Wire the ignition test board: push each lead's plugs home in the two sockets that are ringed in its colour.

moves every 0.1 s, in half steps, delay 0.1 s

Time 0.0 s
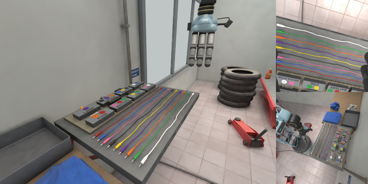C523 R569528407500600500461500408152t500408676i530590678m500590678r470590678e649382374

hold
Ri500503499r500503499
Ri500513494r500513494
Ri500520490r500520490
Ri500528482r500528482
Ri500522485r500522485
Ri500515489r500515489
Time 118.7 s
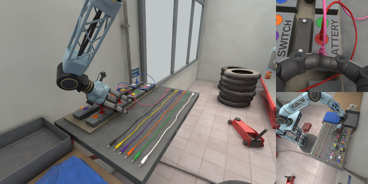C523 R461580409541571558581500442000t500487659i530594676m500504657r470595676e514453343

Rt500490499i500522487m500517503r500521487
Ri500518487m500516504r500516489
Ri500513489r500514489
Rt500497500i500508493m500504501r500510492
Rr500506495
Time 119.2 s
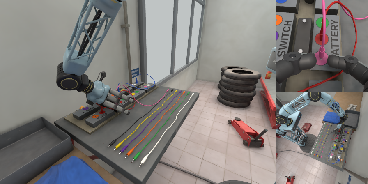C523 R461580409541571558581500442018t500478658i530620661m500520660r470618662e514453343

Rr500503498
hold
Rt500501500m500499500
hold
hold
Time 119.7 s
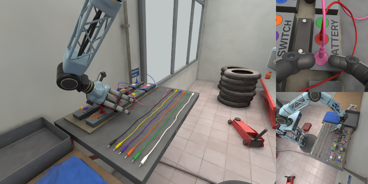C523 R461580409541571558581500442019t500478657i530625657m500520660r470625657e514453343

hold
R500498500
R501490503
R502482505
R503478506
R503482506
R502490504
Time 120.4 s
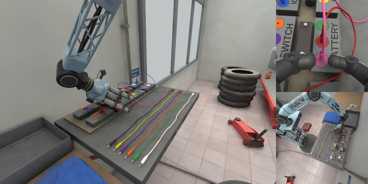C523 R461577409541571558581500442019t500478657i530625657m500520660r470625657e514451343

R501496503
hold
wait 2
R504498505t500502500m500498500
R508496509t500501500i500499501m500497499
R512494511t500505498i500494505m500492496r500497503
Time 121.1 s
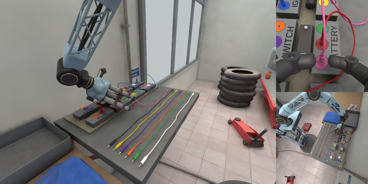C523 R462576410541571558581500442018t500478657i530625657m500519660r470625657e515450344

R510494510t500501500i500500501m500499500r500499500
R508496507t500503499i500498502m500495498r500499501
Rt500500501i500503497m500503502r500502498
hold
Rt500499501
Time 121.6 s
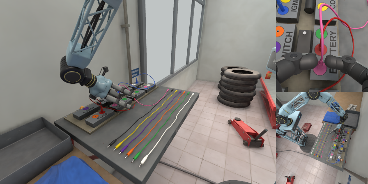C523 R464575412541571558581500442010t500481657i530623659m500514658r470624657e516448344

Rt500501501m500499501
Rt500505501m500496501
Rt500505500
Rt500505500m500495500
Rt500504500m500495500
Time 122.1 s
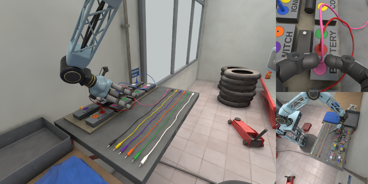C523 R464575412541571558581500442006t500484658i530624657m500513660r470622660e515448344

Rt500504500m500495500
Rt500504500m500495500
Rt500499499m500494499
Rt500503497i500498502m500494496r500502498
R500502500t500504497i500497503m500493496r500500499
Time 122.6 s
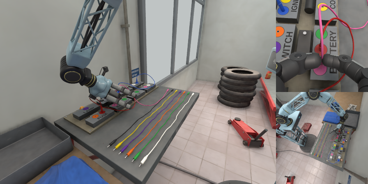C523 R464575412541571558581500442000t500486659i530624657m500509661r470622660e515448344

Ri500496503r500499500
R500502500i500495504m500495497
Ri500495504r500502498
R498504499
R496504495i500497503m500494497r500504497
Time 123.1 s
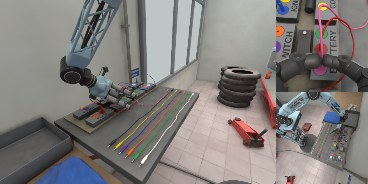C523 R463575412541571558581500442000t500487658i530618662m500509660r470616665e515448344

R494506494t500505498m500493496
R494508494i500498502m500492496
R498510496t500506497
R498510496i500498501m500491495
Rt500507497m500490495r500499500
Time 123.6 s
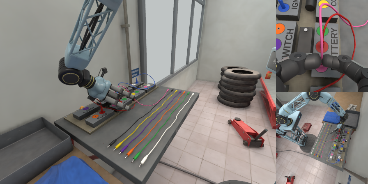C523 R462576411541571558581500442000t500487658i530616664m500509660r470619662e515450344

Ri500498501m500489494r500499501
hold
Rt500508496i500499501m500488493r500496503
Ri500498501m500487492r500499501
R500506500
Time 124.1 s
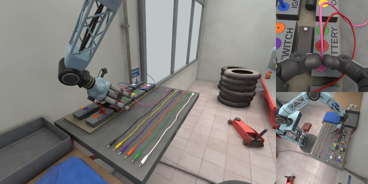C523 R462576411541571558581501442000t500487658i530614666m500509660r470616664e515450344

R502506501t500509495i500498501m500485491r500499500
R502508501i500499501r500499500
R502510501
R502512501t500510494i500498502m500483490r500495503
R502514501t500511494m500483489r500493505
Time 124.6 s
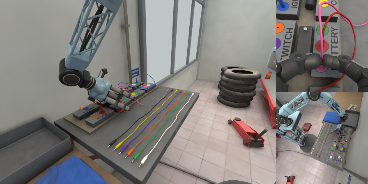C523 R462577411541571558581501442000t500487658i530611667m500509660r470616664e515450344

R502516501
R502516501t500512493i500498501m500481488r500496503
hold
R500516500i500498501m500480488r500498501
hold
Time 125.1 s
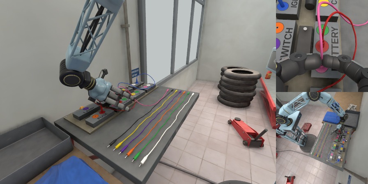C523 R462578412541571558581501442000t500488657i530608669m500509659r470609669e514451344

Rt500513493i500498501m500479487r500498501
hold
Ri500497502m500478486r500498501
Rt500514492
Ri500498501m500477485r500497502
